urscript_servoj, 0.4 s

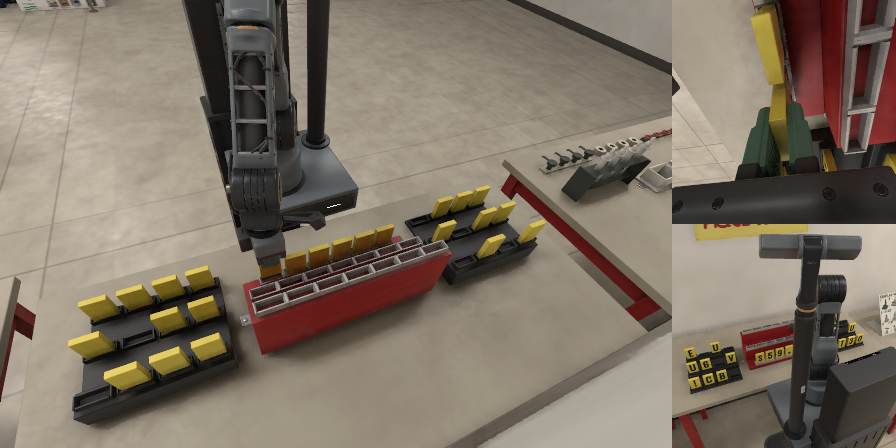R joints 20 4 136 0 40 -108, 345 -106 107, 1 0 -100, 100 -4 1, 11. Torso joints 473. Base. Camera 730 -173 658, -57 32 -76, 42 91 6
servoj([0.3570, 0.0630, 2.3680, 0.0009, 0.7052, -1.8922])
rq_move(225)
set_torso([0.473])
set_base([0.000, 0.000, 0.0000])

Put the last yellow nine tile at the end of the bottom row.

servoj([0.3567, 0.0948, 2.3787, 0.0013, 0.6621, -1.8919])
rq_move(255)
